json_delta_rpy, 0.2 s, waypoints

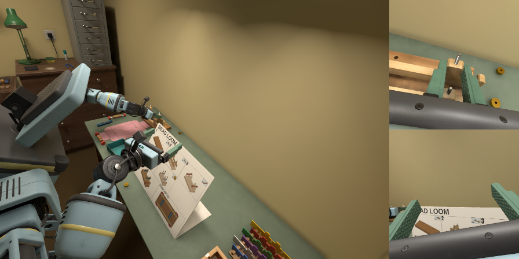R 505 -313 383, 94 35 -7, 35 -94 -3, 110. L 786 269 104, 87 7 -50, 8 -100 0, 23. Base. Camera 247 -760 770, 55 63 -55, 80 -59 11

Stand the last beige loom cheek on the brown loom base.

{"right": {"position": {"x": -0.1, "y": -0.1, "z": 0.0}}, "left": {"position": {"x": 4.4, "y": 0.8, "z": 0.0}, "rotation": {"roll": 0.1, "pitch": 0.0, "yaw": 0.0}, "grip": 0.00}, "base": {"forward": -0.1, "left": 0.0, "turn_left": 0.0}}
